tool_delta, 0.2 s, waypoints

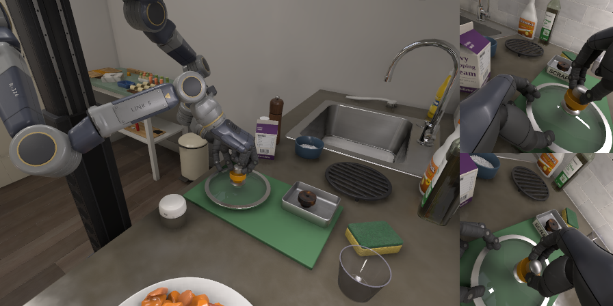R 28 376 556, 0 100 1, 99 0 -15, 19, tips 15 30 124, 24 64 125, 6 64 125, -10 42 57, -22 42 51. L 14 424 629, 15 61 -78, -99 9 -13, 60, tips 19 -11 125, 24 -85 126, 9 -86 124, -9 -40 65, -21 -39 59. Base. Camera 461, 1 52 86, 100 -2 0

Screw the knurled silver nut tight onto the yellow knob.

R500502500501499553485t501514496i499493498m500491497r500501499l500500500 L494500504500499499502t496502500i500500500m497500501r500500500l500500500 B500500500
